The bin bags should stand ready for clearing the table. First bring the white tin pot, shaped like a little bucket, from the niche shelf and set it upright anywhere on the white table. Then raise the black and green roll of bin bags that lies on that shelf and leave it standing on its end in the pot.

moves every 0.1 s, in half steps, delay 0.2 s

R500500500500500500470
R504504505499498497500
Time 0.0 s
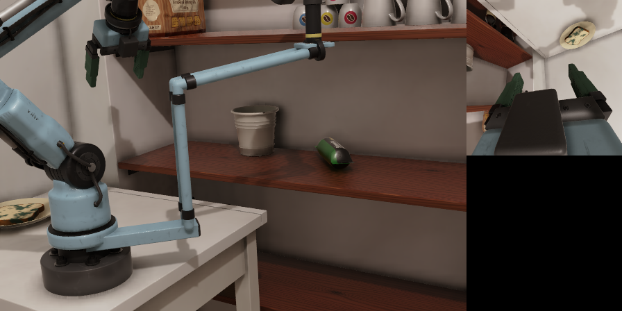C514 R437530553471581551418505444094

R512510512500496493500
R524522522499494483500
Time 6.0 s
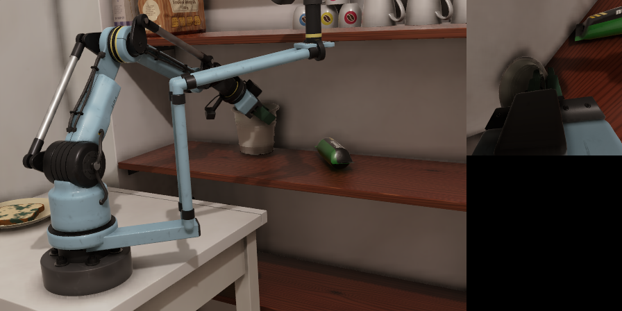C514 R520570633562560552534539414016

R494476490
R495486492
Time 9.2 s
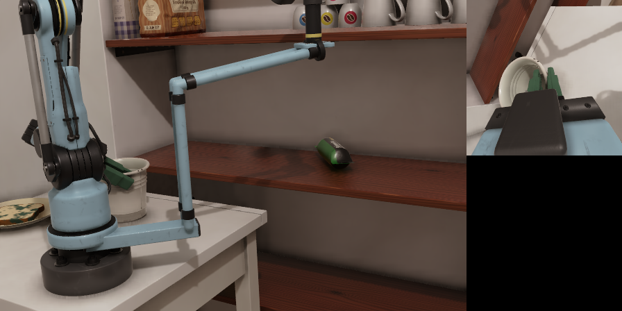C514 R438588561572559537515539409016

R500502500500500500540
R500502500500500500540
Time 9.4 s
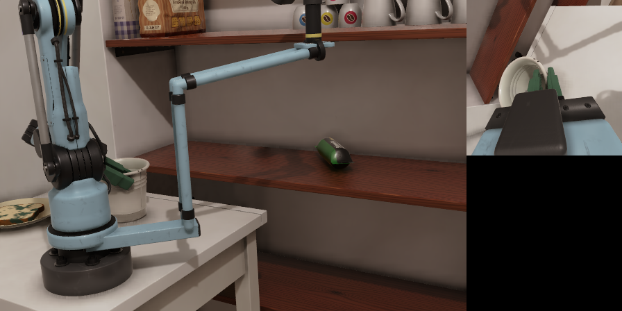C514 R438588561571559537515539409016

R500502500500500500540
R500502500500500500540
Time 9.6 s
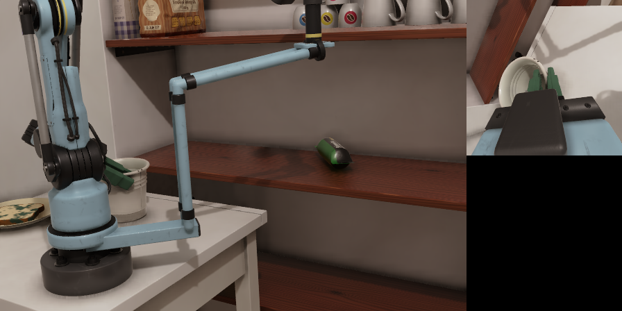C514 R438588561571559537515539409016

R499500502500500500540
R499500502500500500529
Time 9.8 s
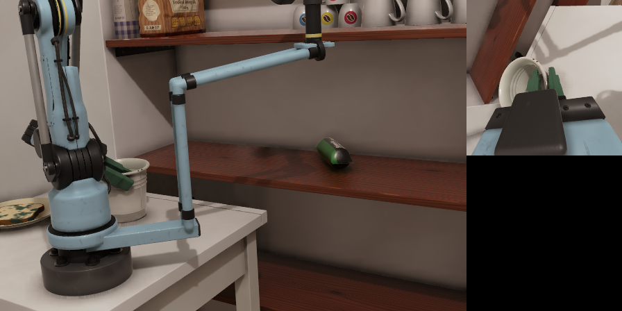C514 R438588561571559537515539409027

R500500500
hold
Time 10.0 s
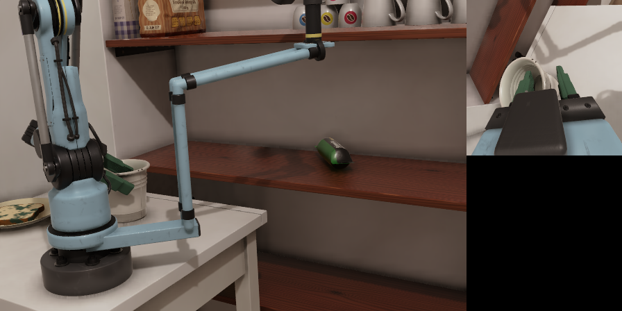C514 R438588561571559537515539409055

hold
hold
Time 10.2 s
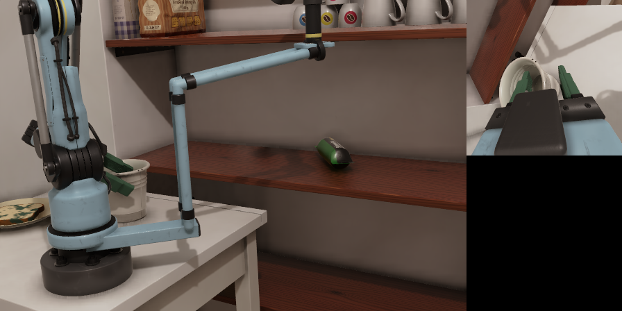C514 R438588561571559537515539409056

R499494497
R501486494
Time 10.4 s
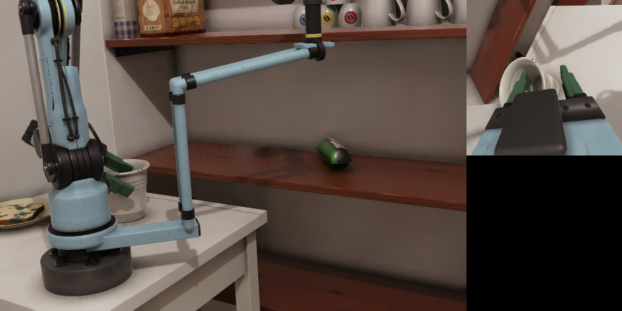C514 R438588561571559537515539409063

R504472489
R509456485500502500500
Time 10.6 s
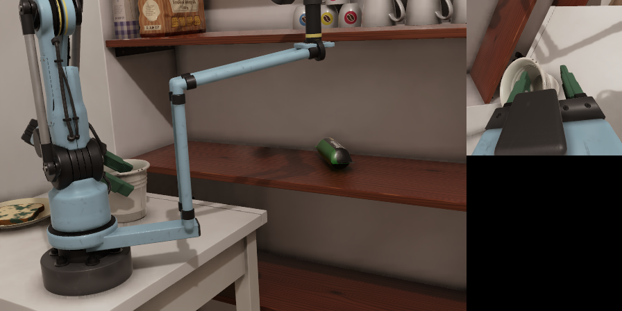C514 R438587561571559537515539409063

R523450488503508502500
R546456502509516505500
